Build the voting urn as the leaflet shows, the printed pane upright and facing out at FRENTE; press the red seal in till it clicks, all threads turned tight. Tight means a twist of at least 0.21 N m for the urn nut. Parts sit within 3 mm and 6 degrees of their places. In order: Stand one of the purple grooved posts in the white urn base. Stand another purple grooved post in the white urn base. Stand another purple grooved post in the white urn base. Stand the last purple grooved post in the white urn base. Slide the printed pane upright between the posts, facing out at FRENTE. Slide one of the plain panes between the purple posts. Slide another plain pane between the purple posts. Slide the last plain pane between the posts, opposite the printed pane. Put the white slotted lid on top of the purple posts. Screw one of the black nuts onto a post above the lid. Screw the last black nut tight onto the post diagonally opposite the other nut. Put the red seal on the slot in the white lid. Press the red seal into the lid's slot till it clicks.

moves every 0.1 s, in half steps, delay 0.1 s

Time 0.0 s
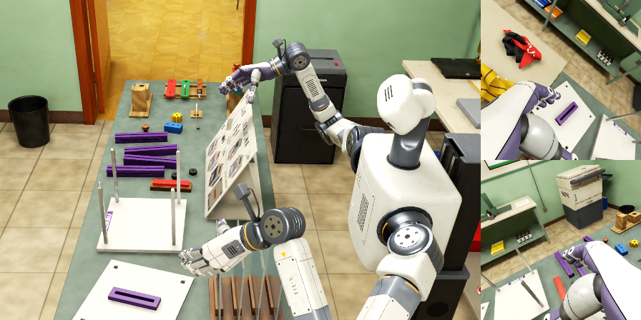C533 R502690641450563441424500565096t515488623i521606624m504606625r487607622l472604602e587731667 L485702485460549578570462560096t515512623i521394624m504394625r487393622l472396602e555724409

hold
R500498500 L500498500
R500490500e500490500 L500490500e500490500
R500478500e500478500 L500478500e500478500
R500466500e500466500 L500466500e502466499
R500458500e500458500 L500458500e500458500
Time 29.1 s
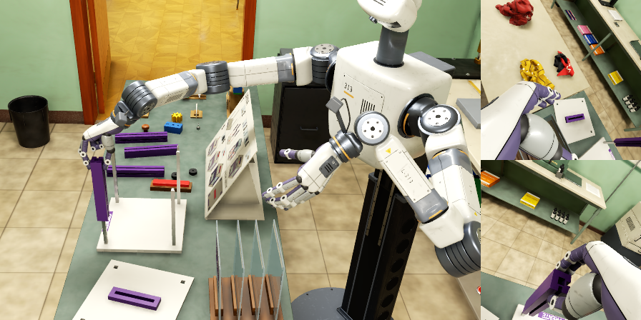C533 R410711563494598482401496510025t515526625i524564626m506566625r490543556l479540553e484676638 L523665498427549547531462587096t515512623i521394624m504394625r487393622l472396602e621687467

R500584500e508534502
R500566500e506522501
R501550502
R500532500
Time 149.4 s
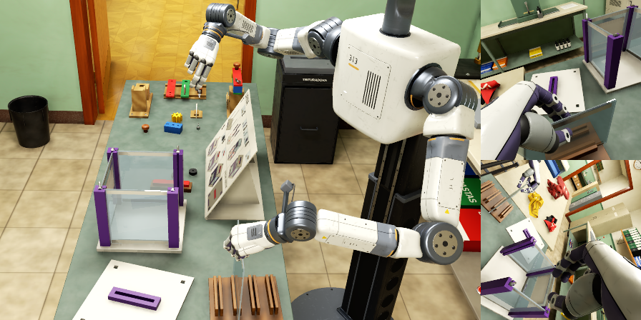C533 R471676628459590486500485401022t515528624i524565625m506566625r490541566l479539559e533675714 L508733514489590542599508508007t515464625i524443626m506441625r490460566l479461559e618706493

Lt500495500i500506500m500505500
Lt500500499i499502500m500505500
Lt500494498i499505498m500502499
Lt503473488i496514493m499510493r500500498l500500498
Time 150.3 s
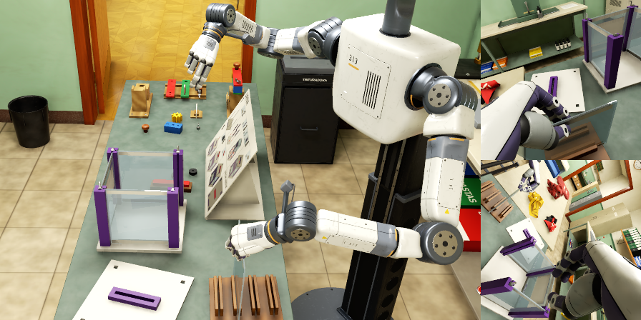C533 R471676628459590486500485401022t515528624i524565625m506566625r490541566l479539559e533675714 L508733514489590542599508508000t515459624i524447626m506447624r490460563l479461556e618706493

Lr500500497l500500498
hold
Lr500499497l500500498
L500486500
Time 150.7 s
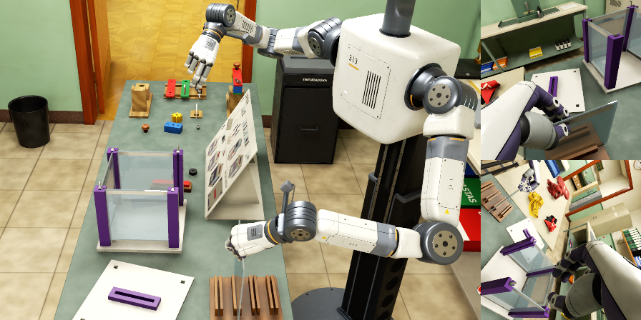C533 R471676628459590486500485401022t515528624i524565625m506566625r490541566l479539559e533675714 L508733514489590542599508508000t515459624i524447626m506447624r490460559l479460553e618706493

L500468500
L500448500i492527484r499499498l500499499
L501436502
L490428514502510496500
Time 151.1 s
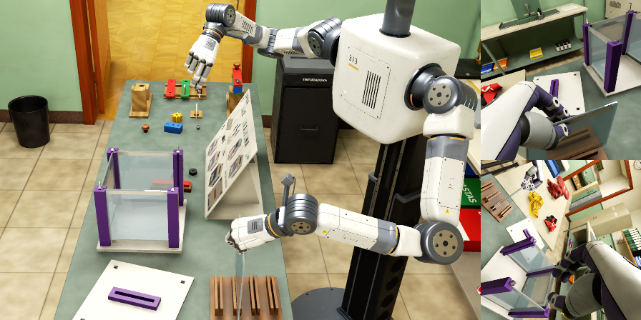C533 R471676628459590486500485401022t515528624i524565625m506566625r490541566l479539559e533675714 L508727514489590542599508508000t515459624i524447626m506447624r490459557l479459552e617705492

L472424531506520491500t509452466r500498499l500499499
L452422551511534488500
L439424567513542487500
L432422574512546489500
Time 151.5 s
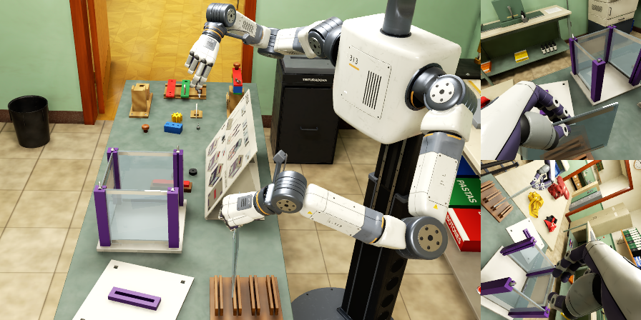C533 R472676628459590486500485401022t515528624i524565625m506566625r490541566l479539559e533675714 L504714519498589545600504497000t515459624i524447626m506447624r490457556l478458551e606700490

L430420575513546494500
L430420571511546498500
L428418569509546499500
L428418565506540498500
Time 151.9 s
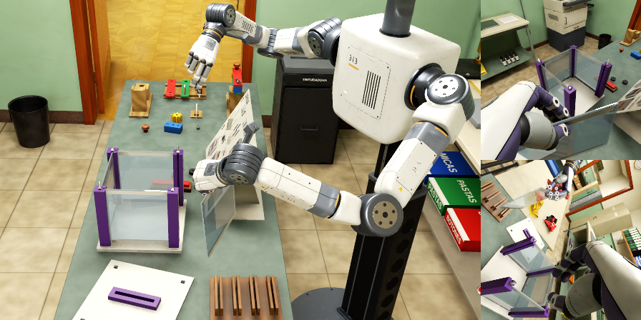C533 R471676628459590486500485401022t515528624i524565625m506566625r490541566l479539559e533675714 L489697535520584550593500463000t515459624i524448626m506447624r490457556l478458551e580689495

L426418566503534498500
L428424572
L432432579498498501500e440422550
L442444589495474503500e470446520
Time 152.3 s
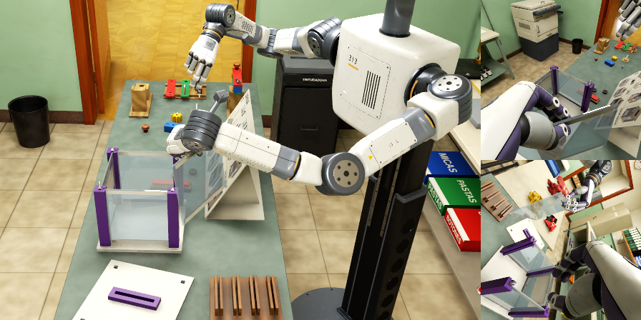C533 R471676628459590486500485401022t515528624i524565625m506566625r490541566l479539559e533675714 L477683546531583547584500446000t515459624i524448626m506447624r490457556l478458551e559671507

L452456597493458504500e489458495
L462466609490448507500e494466492
L467472616488444508500e491452497
L471478618487446509500e484428506
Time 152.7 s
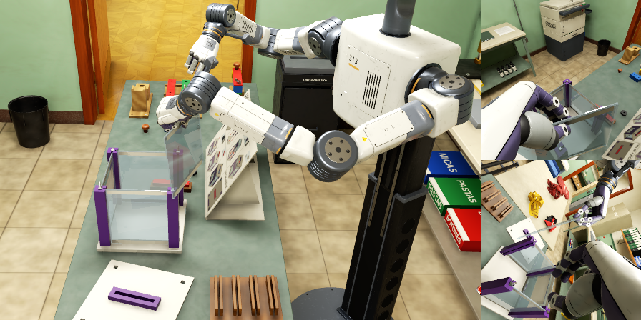C533 R471676628459590486500485401022t515528624i524565625m506566625r490541566l479539559e533675714 L465674567515587548595500470000t515459624i524448626m506447624r490457556l478458551e554661510

L473484612488450511500e478406517
L482496584489460509500e483418521
L488512551493476507500e489448519
L496516519498488504500e496474508
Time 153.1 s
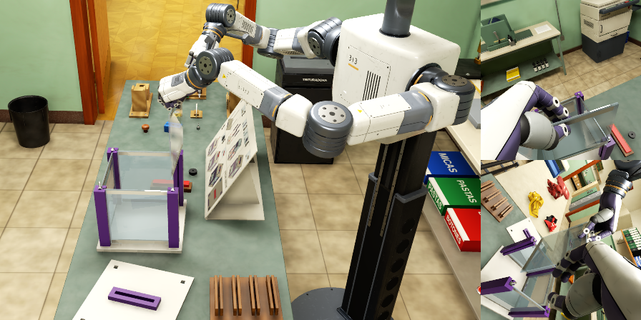C533 R471676629459590486500485401022t515528624i524565625m506566625r490541566l479539559e533675714 L460672587497591542600504499000t515459624i524448626m506447624r490457556l478458551e550645513

L498510504e500488500
hold
hold
L501498502
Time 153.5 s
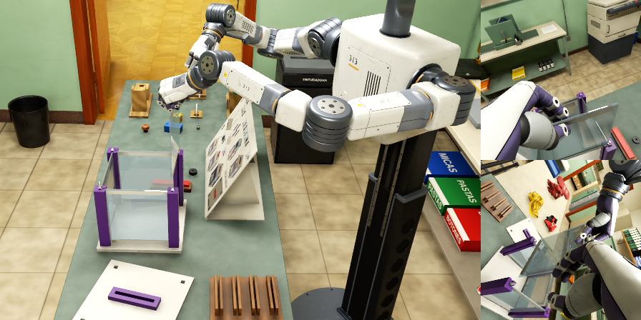C533 R471676628459590486500485401022t515528624i524565625m506566625r490541566l479539559e533675713 L459674588494591542600506502000t515459624i524448626m506447624r490457556l478458551e550642514

hold
Li492527484m498522486l502503502
Ll502504503
Ll502503503
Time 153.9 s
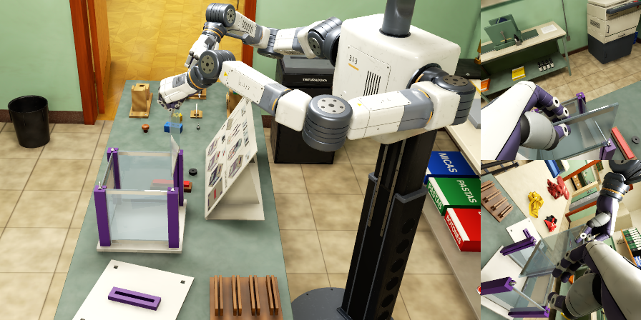C533 R471676628459590486500485401022t515528624i524565625m506566625r490541566l479539559e533675714 L460674588494591542600506502000t515459624i524448626m506447624r490457556l479460552e550642514

hold
hold
hold
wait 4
L500500500500498500500
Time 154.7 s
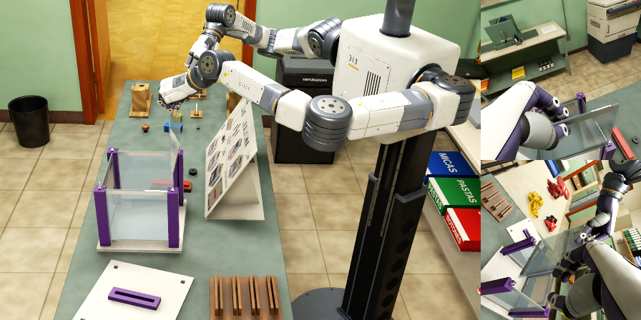C533 R471676628459590486500485401022t515528624i524565625m506566625r490541566l479539559e533675714 L460674588494591542600506502000t515459624i524448626m506447625r490457556l480462554e550642514

L501500502500494500500e500486500
L501502502500492500500e500478500
L501504502500492500500e500480500
L500514500500494500500e500494500
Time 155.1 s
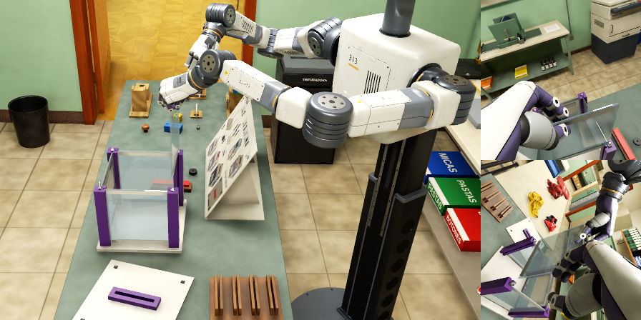C533 R471676628459590486500485401022t515528624i524565625m506566625r490541566l479539559e533675714 L459674588493591542600506505000t515459624i524448626m506447625r490457556l480462554e550640514

L500518500500496500500e500502500
L500526500e500508500
L500522500
L500514500
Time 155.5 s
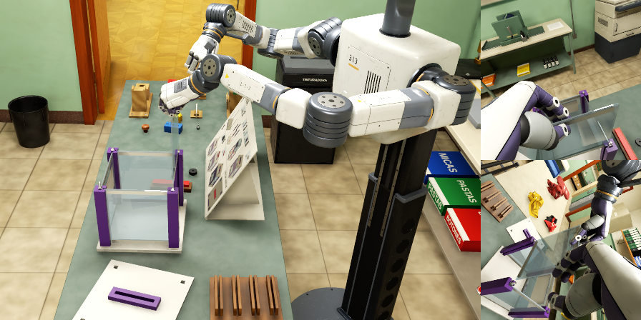C533 R471676628459590486500485401022t515528624i524565625m506566625r490541566l479539559e533675714 L459678588492591542600505508000t515459624i524448626m506447625r490457556l480462554e550640514

hold
hold
hold
L502502499500498500500
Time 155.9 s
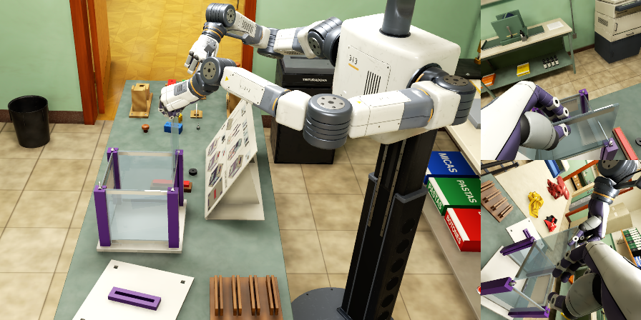C533 R471676628459590486500485401022t515528624i524565625m506566625r490541566l479539559e533675714 L459679588492591542600505508000t515459624i524448626m506447625r490457556l480462554e550641514

L500506500
L500510500
L500510500
L500512500
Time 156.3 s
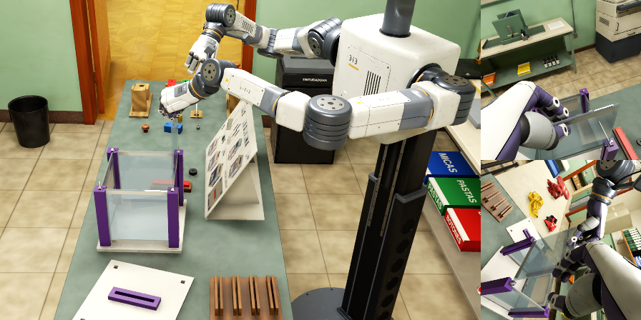C533 R471676628459590486500485401022t515528624i524565625m506566625r490541566l479539559e533675714 L459681588492591542599505509000t515459624i524448626m506447625r490457556l480462554e550641514

L502512499
L500516500
L500514500
L500510500
